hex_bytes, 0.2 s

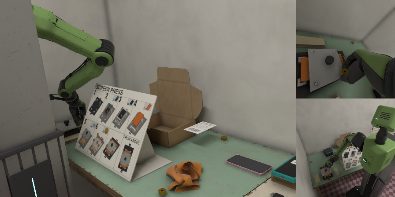R -401 475 1454, 0 100 -2, 15 2 99, 18, tips 15 31 124, 24 64 125, 7 64 125, -10 40 63. Base. Camera 528, -3 26 97, 99 10 0

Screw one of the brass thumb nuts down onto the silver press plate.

8018088017C9810D6EF6C7F48097FC7F97EE7FD8017ED7FB80080A7EE800800800
